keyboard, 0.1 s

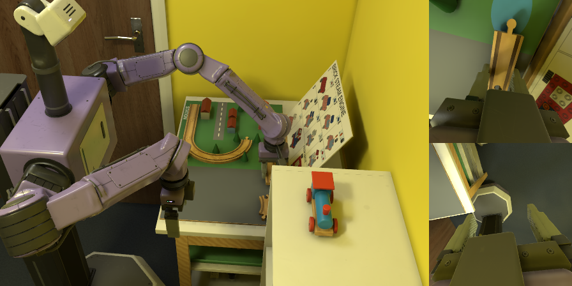R -99 890 756, 0 100 0, -11 0 -99, 94. L 184 1111 1129, 0 100 0, 100 0 -2, 39. Base. Camera 1882, 0 65 76, 100 1 0

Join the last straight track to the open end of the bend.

L> a3 r13 w14 x11
